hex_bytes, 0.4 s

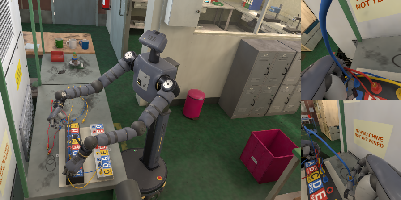R -411 1082 1183, 47 76 -45, -58 -13 -81, 2, tips 18 33 107, 19 57 108, 7 45 62, -10 44 56, -22 42 50. L -283 1164 926, -14 98 11, 58 -1 81, 0, tips 18 -35 105, 19 -55 107, 7 -43 70, -10 -41 62, -22 -40 56. Base. Camera 1237, 8 55 83, 99 -14 0

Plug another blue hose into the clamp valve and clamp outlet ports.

800800800800800800FFF8008008008008008008008008008008008008008008007FD807807800800800FE880A7E17EC80A8107F28008008008018037F37FC7F37F0800800800
